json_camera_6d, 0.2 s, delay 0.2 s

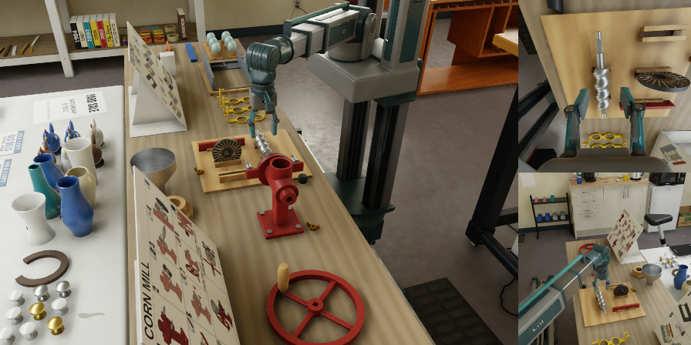R 12 -123 1347, 1 82 57, -97 15 -19, 52. Base. Camera 771, -1 -82 -58
{"arm": {"position": [0.012, -0.123, 1.347], "rotation": [0.241, 0.554, -0.797, -0.971, 0.148, -0.190], "gripper": 0.052}, "base": [0.000, 0.000, 0.000]}

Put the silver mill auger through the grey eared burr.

{"arm": {"position": [0.010, -0.139, 1.386], "rotation": [0.239, 0.557, -0.795, -0.971, 0.147, -0.189], "gripper": 0.052}, "base": [0.000, 0.000, 0.000]}
